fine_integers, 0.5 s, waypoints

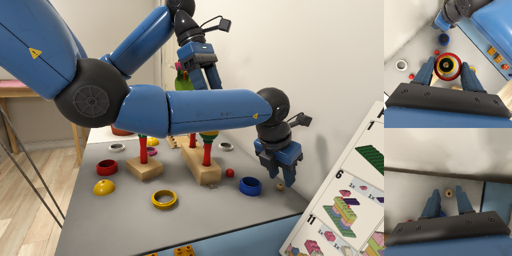R 727 -161 43, 45 13 -88, 29 -96 0, 35. L 561 -52 241, 28 -37 -89, -80 -60 0, 57. Base. Camera 347 -535 339, 31 89 -34, 95 -31 4
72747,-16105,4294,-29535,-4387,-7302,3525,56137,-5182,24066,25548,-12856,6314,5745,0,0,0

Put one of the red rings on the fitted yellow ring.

72798,-16097,4244,-29538,-4386,-7295,3525,55837,-5200,20875,25528,-12875,6265,4766,3,0,0
